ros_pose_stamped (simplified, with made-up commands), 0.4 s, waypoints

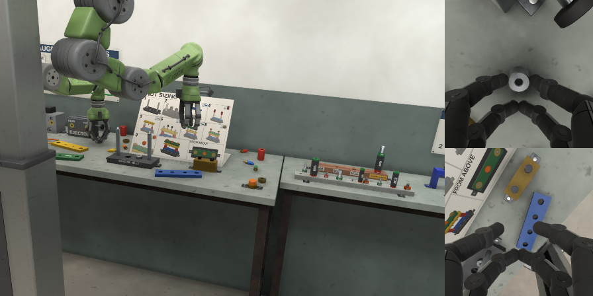R 435 -330 187, 0 0 -100, -80 -59 0, 33, tips 18 -24 146, 18 24 146, -18 4 146, -18 -7 146. L 597 148 26, 0 0 -100, 66 -75 0, 23, tips 18 19 146, 18 -20 146, -18 -7 146, -18 7 146. Base. Camera -789 -708 499, 94 19 -30, 22 -97 7
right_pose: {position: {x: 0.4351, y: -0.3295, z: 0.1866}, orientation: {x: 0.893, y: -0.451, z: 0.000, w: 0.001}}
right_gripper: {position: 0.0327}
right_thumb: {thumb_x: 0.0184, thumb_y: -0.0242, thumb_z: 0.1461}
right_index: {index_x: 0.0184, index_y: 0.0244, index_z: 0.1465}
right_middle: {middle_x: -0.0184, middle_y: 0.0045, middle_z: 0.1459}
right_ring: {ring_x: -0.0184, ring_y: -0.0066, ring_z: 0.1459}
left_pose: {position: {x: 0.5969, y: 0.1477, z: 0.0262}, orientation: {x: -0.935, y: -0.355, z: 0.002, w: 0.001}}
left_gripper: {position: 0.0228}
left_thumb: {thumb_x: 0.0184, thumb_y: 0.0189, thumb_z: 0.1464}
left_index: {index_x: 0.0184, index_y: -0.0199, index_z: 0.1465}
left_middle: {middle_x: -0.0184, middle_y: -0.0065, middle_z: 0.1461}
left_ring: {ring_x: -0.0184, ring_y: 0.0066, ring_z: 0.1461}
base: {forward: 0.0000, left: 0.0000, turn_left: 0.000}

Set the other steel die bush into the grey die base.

right_pose: {position: {x: 0.4353, y: -0.3295, z: 0.1865}, orientation: {x: 0.893, y: -0.451, z: 0.000, w: 0.001}}
right_gripper: {position: 0.0329}
right_thumb: {thumb_x: 0.0184, thumb_y: -0.0246, thumb_z: 0.1461}
right_index: {index_x: 0.0184, index_y: 0.0247, index_z: 0.1466}
right_middle: {middle_x: -0.0184, middle_y: -0.0091, middle_z: 0.1391}
right_ring: {ring_x: -0.0184, ring_y: 0.0067, ring_z: 0.1393}
left_pose: {position: {x: 0.5969, y: 0.1460, z: 0.0311}, orientation: {x: -0.937, y: -0.350, z: 0.001, w: -0.003}}
left_gripper: {position: 0.0054}
left_thumb: {thumb_x: 0.0184, thumb_y: 0.0089, thumb_z: 0.1424}
left_index: {index_x: 0.0184, index_y: -0.0049, index_z: 0.1405}
left_middle: {middle_x: -0.0184, middle_y: 0.0065, middle_z: 0.1391}
left_ring: {ring_x: -0.0184, ring_y: -0.0064, ring_z: 0.1391}
base: {forward: 0.0000, left: 0.0001, turn_left: 0.000}
